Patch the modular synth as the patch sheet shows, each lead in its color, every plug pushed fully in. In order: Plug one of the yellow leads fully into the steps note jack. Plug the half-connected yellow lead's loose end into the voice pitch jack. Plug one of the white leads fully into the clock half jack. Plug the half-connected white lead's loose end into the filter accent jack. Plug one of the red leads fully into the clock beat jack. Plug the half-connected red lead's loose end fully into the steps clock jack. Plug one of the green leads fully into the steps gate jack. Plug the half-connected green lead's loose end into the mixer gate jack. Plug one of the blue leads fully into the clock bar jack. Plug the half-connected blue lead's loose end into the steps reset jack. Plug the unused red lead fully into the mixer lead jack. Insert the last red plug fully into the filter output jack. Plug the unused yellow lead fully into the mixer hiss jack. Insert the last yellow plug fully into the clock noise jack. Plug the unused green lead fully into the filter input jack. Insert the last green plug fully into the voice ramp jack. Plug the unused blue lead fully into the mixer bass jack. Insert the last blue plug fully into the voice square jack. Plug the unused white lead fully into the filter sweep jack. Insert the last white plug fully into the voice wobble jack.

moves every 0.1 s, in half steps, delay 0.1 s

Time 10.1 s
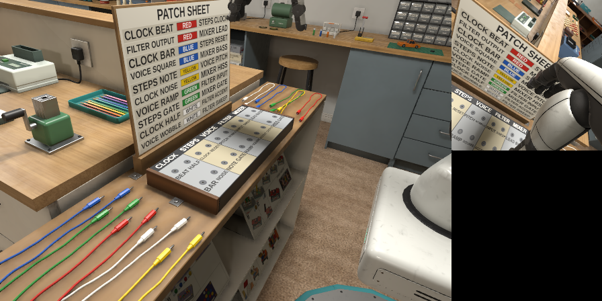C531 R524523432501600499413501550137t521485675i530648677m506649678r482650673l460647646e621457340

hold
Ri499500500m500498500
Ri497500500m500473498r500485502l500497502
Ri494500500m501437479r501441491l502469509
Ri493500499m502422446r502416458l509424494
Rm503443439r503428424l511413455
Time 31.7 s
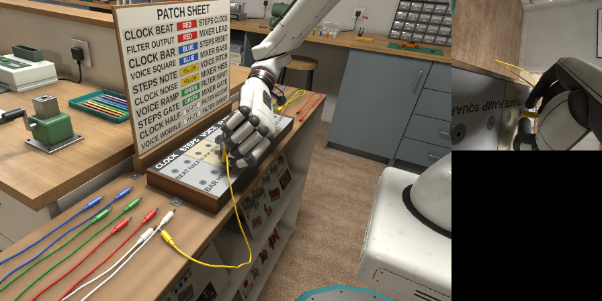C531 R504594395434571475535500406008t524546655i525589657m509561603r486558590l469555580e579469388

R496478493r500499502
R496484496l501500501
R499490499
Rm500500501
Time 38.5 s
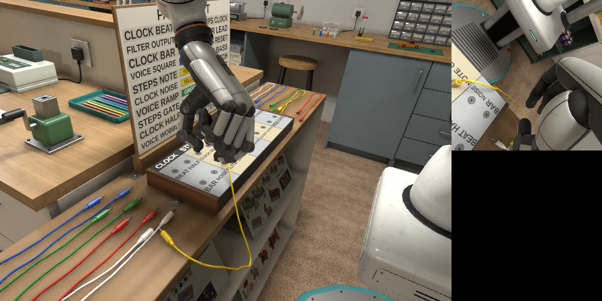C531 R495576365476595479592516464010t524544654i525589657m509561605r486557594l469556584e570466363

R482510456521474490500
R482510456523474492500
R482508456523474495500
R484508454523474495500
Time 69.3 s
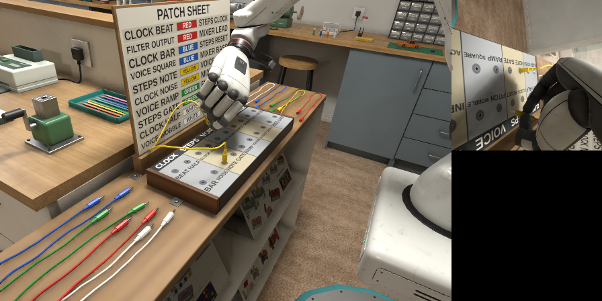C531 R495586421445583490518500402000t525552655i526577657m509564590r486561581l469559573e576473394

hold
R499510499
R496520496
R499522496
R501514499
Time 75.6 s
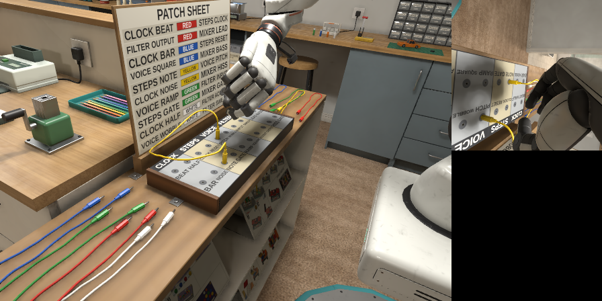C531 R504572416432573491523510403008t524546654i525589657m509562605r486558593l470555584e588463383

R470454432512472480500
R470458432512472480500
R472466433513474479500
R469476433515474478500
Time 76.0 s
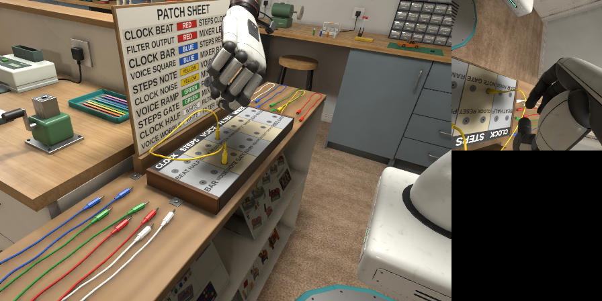C531 R498562401447584486545514412008t524546654i525588657m509562605r486557593l470555584e585462375

R469486433515474478500
R471496436515478478500
R473504434516478479500
R474512436517478478500
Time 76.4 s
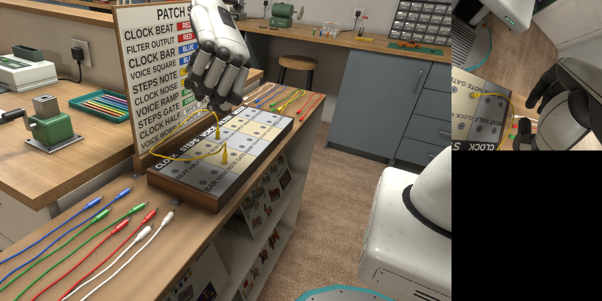C531 R492560387466593489563514424008t524546654i525588657m509562605r486557593l470555584e577464371

R474516436519480479500
R473520437520482481500
R474522436523482481500
R476530434524482482500
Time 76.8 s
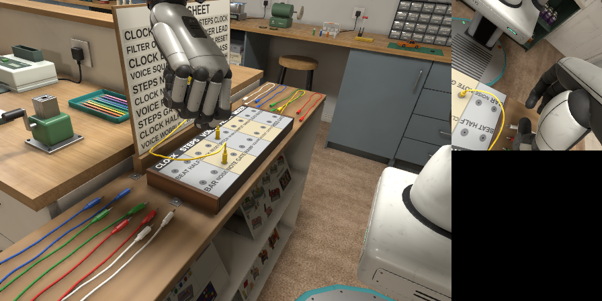C531 R487563374483599500577513437008t524546654i525588657m509562605r486557593l470555584e566468365

R479534437526482484500
R477538436527482485500
R479540437529484486500
R480548436529484486500
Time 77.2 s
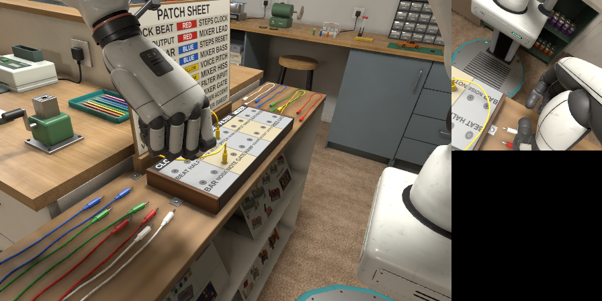C531 R482571360496598518587512451008t524546654i525588657m509562605r486557593l470555584e553477356

R480558439528484489500
R485570456524488491500
R491580470516492490500
R495570486507496493500
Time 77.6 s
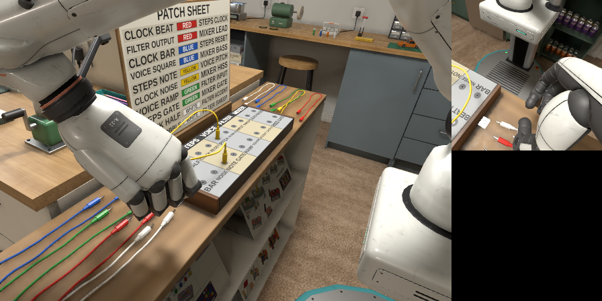C531 R478584349503592539593512464008t524546654i525589657m509562605r486557593l470555584e540490344

R499552496501498496500
R501524501499500499500
hold
hold
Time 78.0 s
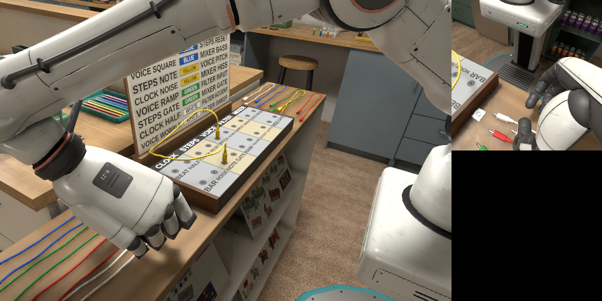C531 R477596347507590543594508466008t524546654i525588657m509562605r486557593l470555584e534499342

hold
hold
R503500503
hold
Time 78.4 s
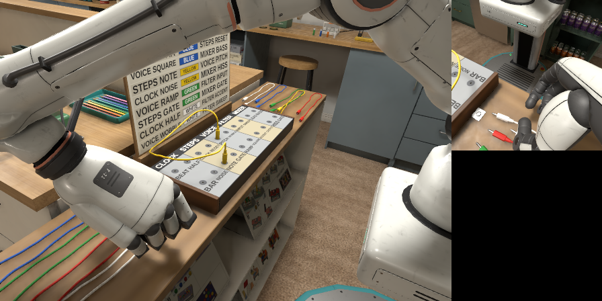C531 R477596347507590542594509466008t524546654i525588657m509562605r486557593l470555584e535499342

hold
hold
R507508516
R511518531500498503500
R512522536
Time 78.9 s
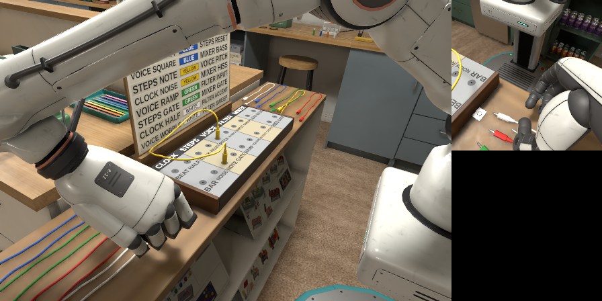C531 R477597348507590542594509466008t524546654i525588657m509562605r486557593l470555584e535499342

R512520530
R510522521
R505522514500500500500
R503520509
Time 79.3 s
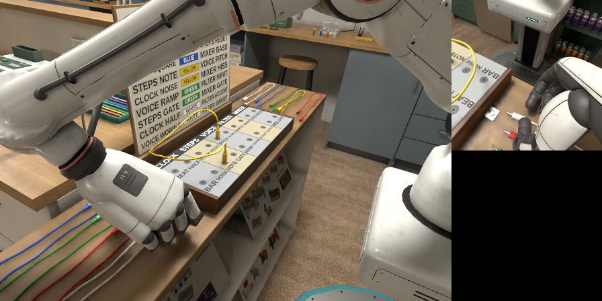C531 R479602355506590542594510467008t524546654i525588657m509562605r486557593l470555584e535498345

R501518504500500497500
R501510501
R503504500500500500500
Rt499499501
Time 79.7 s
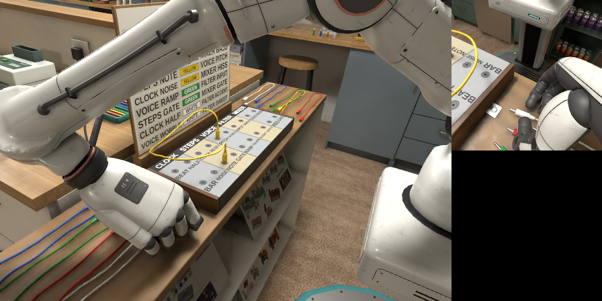C531 R479606356507590542594508467008t525546654i525588657m509562605r486557593l470555584e533500346

hold
Rt499501501i500497499
Rt499504501i501494500
hold
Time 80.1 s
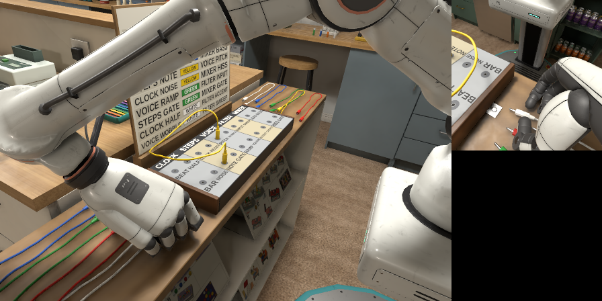C531 R479606356507590543594509467006t525547654i525587657m509562605r486557593l470555584e534500346

Ri501495500
Rt499502501i500494500
hold
Rt499502501i500495500
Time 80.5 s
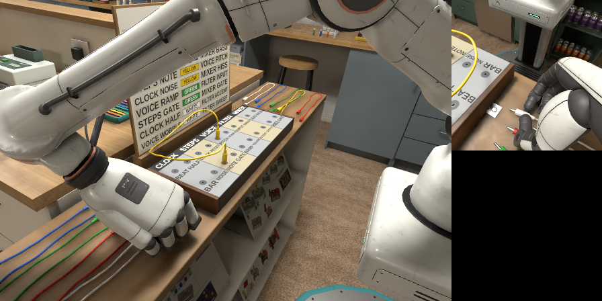C531 R479606356507590543594509467000t525552654i526580657m509562605r486557593l470555584e534500346

Rt499503500i501494499
Rt499504500
Rt500501499i501498498m500500499
Rt500503498i501496497m500500496r500500496l500501497
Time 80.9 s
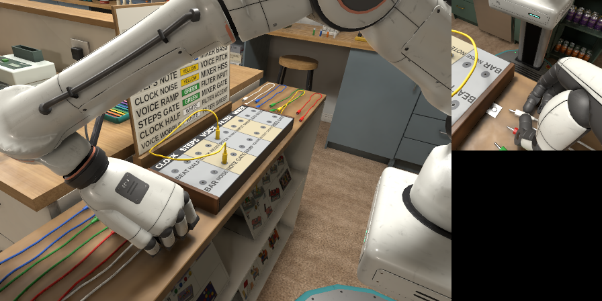C531 R479606356507590542594509467000t525553655i526578658m509562605r486557593l470555584e534500346

Rm500499495l501500496
Rt500504498m500500495r500500496l501501496
R503496500i500495498m500500495r500500496l501501496
R503490500
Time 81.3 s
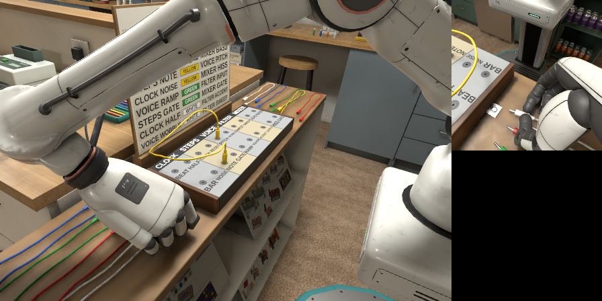C531 R479606356507590542594509467000t525552655i527578657m509561601r486557590l470556581e534500346

R503484500i500496498m500500496r500501496l500501497
R503480500t500503499i500497499m500501496l500501497
R500478497m500501498r500502498l500501499
R499476493
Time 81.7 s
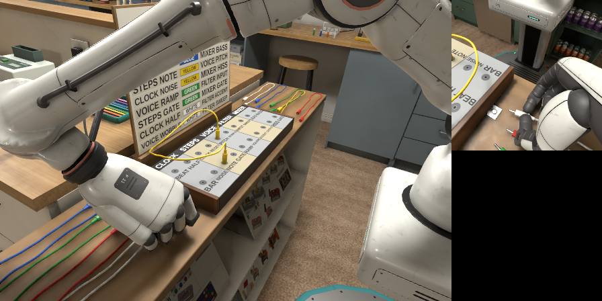C531 R479603356507590542594508467000t525552655i526577657m509562595r486558585l470557577e534499346

R499478490m500500502r499501501l500500501
R499482493
R499490496
hold
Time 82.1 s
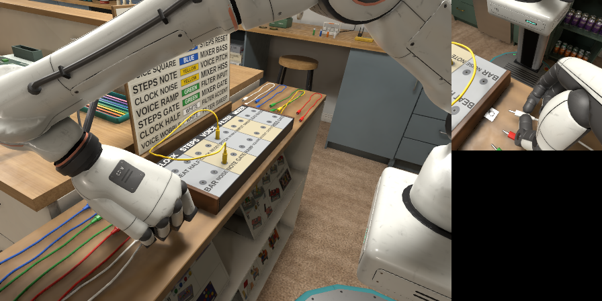C531 R478599354507590542594508467000t525552655i526577658m509562596r486559585l469558577e535498345

hold
hold
R500480486496498504500t501504498
R498458469490496510500t501505498i501496498m500500499r500500499l501500499
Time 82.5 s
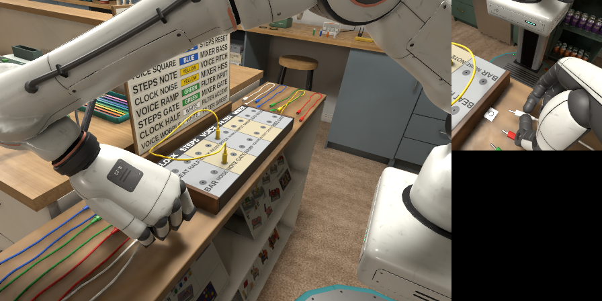C531 R478599354507590542594508467000t525552655i526577658m509562596r486559585l469558577e535497345

R497438456484496512500i501495497m500501497r500501497l501500498
R501432460480498514500t501506497i501494497m500500496r500501496l501501497
R514440486474506511500t501507497i501493496m500500496r500501496l500501497
R528450515469512508500t501508496i501492496m500501496r500501497l500501497
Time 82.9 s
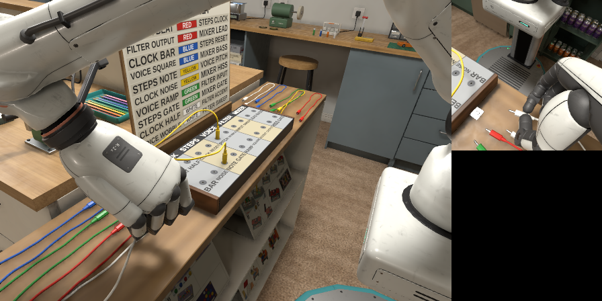C531 R477588345498595532594513468000t525552655i526577658m509563593r486559583l469558575e542488344

R531452532467516509500t502509495i502491495r500502498
R525452537470518512500t502510495
R519452540471520514500
R513452543473520515500r499500499
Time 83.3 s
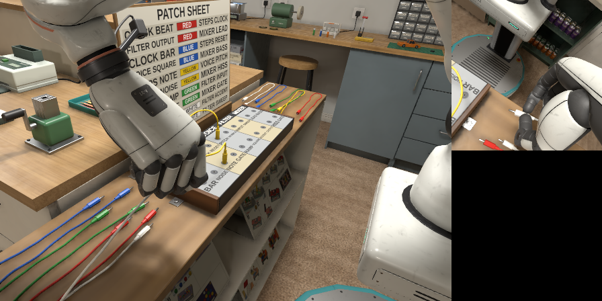C531 R481577349491599511589513455000t525552655i526577658m509564590r486561580l469559573e553476353

R509458544476520518500
R509464544476522518500
R510474545477522517500t501509496m500500499
R509482547478520518500t501508496i501492495
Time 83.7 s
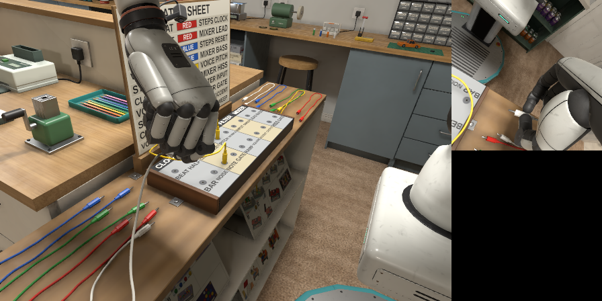C531 R483568357478597494578514439000t525552655i526577658m509564590r485561580l469559572e565468361

R508494545480522517500t501509496
R509502547478522515500t501510496i501491495
R509504547480524517500i502491495
R508506548481524518500
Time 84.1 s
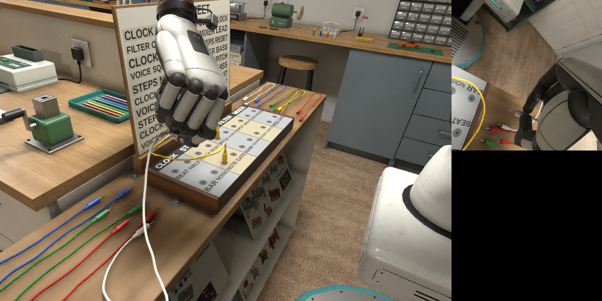C531 R483566366464592483565511425000t525552655i526577657m509564589r485561580l469559572e572465367

R503510550484526518500t502510495
R496516554484526518500
R490522556487526518500
R489528558488526520500
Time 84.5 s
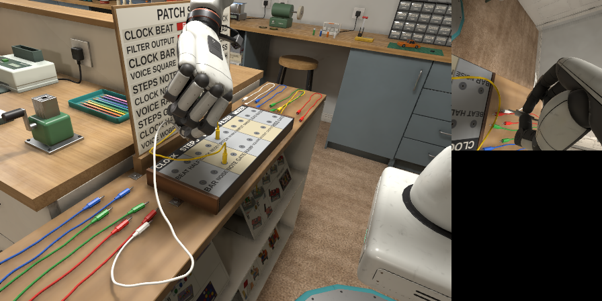C531 R482569377449583480547508412000t525553655i526577658m509564589r485561580l469559572e577464372

R491528554491524517500
R491532548493522513500
R492540530494514506500
R497544514496506499500
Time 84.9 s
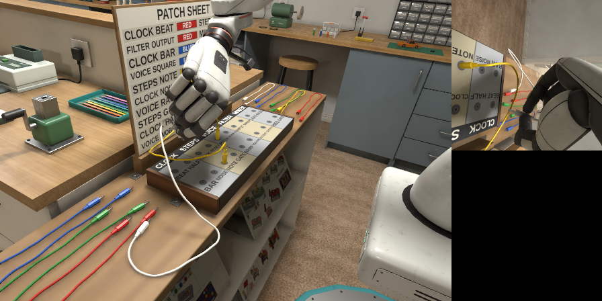C531 R479575390436575484529504405000t525553655i526577658m509564589r485561580l469559572e576466379

R500544503496502496500
R501538499497502494500t501509496i501492496
R501522499t501506497i501495497
R501504499500500500500t501505497
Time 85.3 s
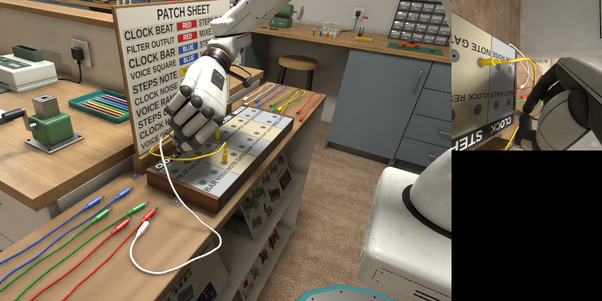C531 R478586391437576483526500404000t525553655i526577658m509564589r485561580l469559572e571471384

hold
Rm500500501
hold
Rr500500501l501500501
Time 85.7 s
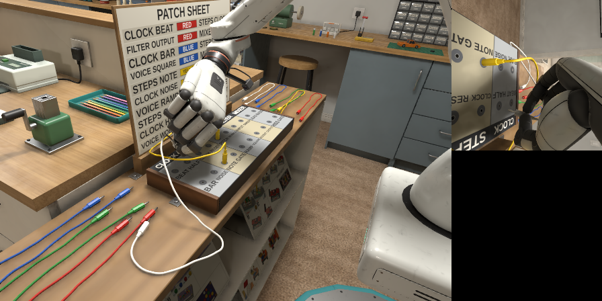C531 R478586391437576483526500404000t525552655i527577657m509564590r485561580l469559573e571471384

hold
R503498497
hold
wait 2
R501508499
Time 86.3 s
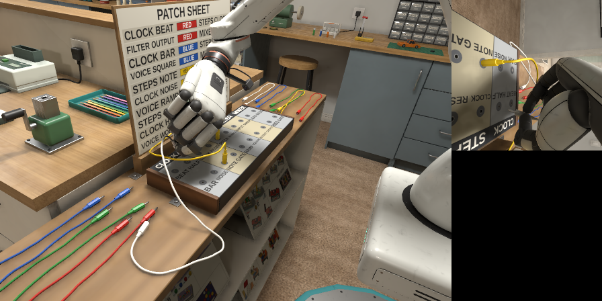C531 R478586391437576483526500404000t525552655i527577657m509564590r485561581l469559573e571470384

R501518499
R501520499
R501514499
hold
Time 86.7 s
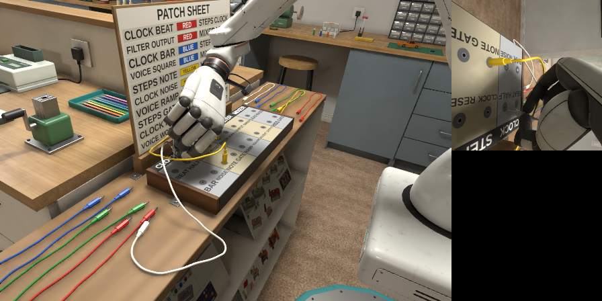C531 R478589391437576483526500404000t525552655i527577657m509564590r485561581l469559573e570472385

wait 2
Ri500496498m500500501
Rt502507497i501494497r500500499
R503498503m499500500l500500499
R506498503t502505498i501496498m500500499
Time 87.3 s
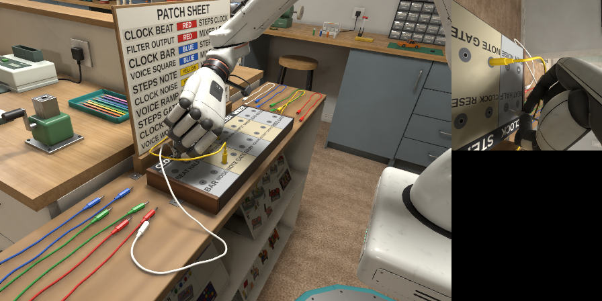C531 R478590391437576483526500404000t525552655i526577657m509564590r485561581l469559573e569472385

R508500503t501506497i500495497
R507500502t501505498i500496498
R506500500
R506502500i501495498m500500501
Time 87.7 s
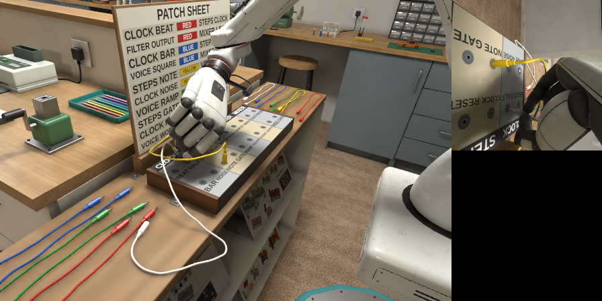C531 R479590391437576483526500404000t525553655i526577657m509564589r486561580l468559572e570472385

R507504502t502506497i501494497
R508504503t502507497m499500500
R511500503499500504500t501505498i501496498m500500499
R516498502498500507500
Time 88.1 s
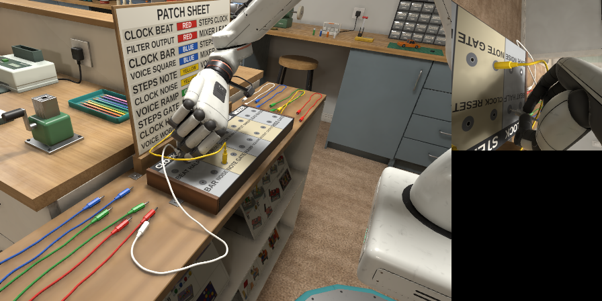C531 R480591392437576483526500404000t526552655i526577657m509564590r486561580l468559572e570472385

R517498503498500507500i501495497
R517500503498500507500t501506497i501494497
R517502503498500507500t501507496
R514502503499500504500t502507497r500501499
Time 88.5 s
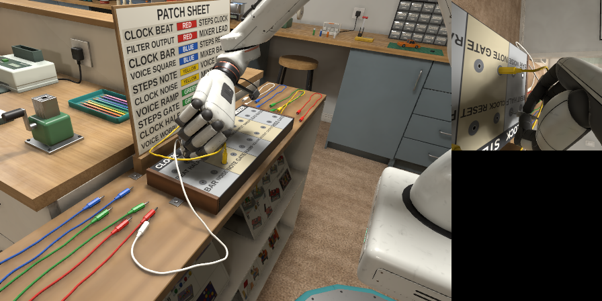C531 R482590392433572482526500404000t525552655i526577657m509564589r486561580l468559572e572471386

R507500502499500501500t500507497i501492496
Rt500506497i501493496
Rt500505498i501494497
hold
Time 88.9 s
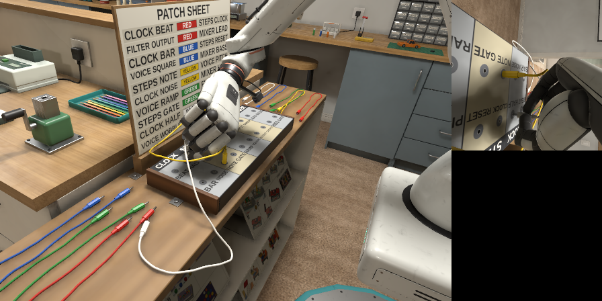C531 R484590393432571481526500404000t525553655i526577658m509564589r486561579l468559572e573471386

Rm500500501
R501500501t501507497i502492496r500499501l501500501
R501502504t501509496i502491495
R501504504t501510495i502490494l501500500
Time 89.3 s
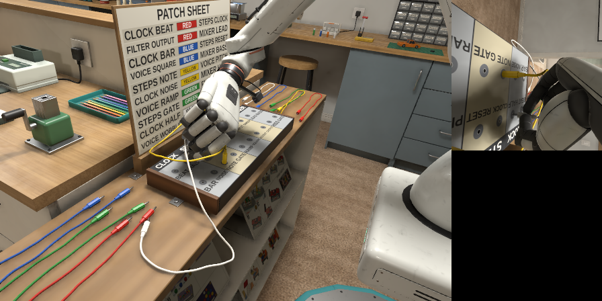C531 R484591393432571481526500404000t524553655i526577658m509564590r486561579l468559572e572471386

R501508501t501512494i502488493r500501499
R500510500t502514493i502486492m500500499
R500510500t503515493i503484491
R501510501t503517492i504483490
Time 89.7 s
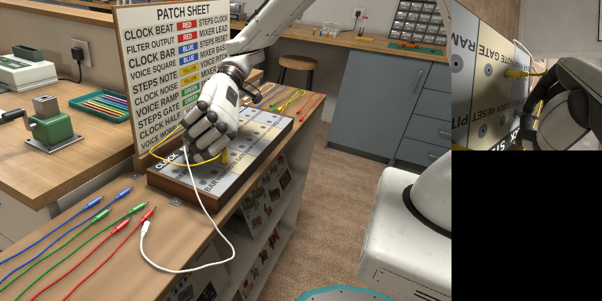C531 R484592393432571481526500404000t523553655i526578658m509564590r486561580l469559572e572472387

R501512501t503519490i504481488
R500514500
R500514500
R500514500t505518491i504481488
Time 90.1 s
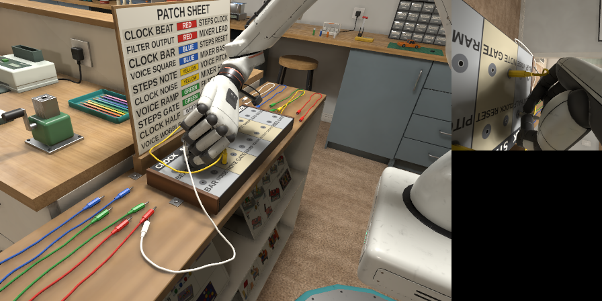C531 R484593393432571481526500404000t522553654i526578658m509564589r486561580l469559572e571472388

hold
hold
hold
R501506501
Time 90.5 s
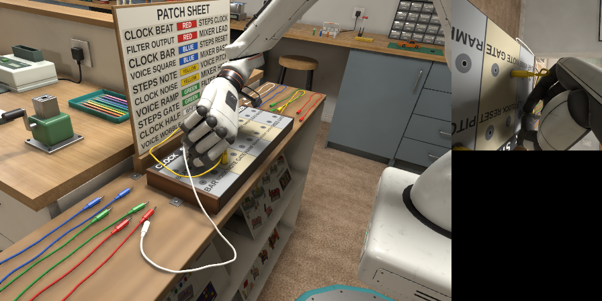C531 R484594393432571481526500404000t522553654i526578658m509564589r486561580l469559572e571473388

hold
hold
hold
R501502501t505516492i504484490m500500501r500500501l500500501
R501500501t504507496i502494494m500501505r500498506l501497503
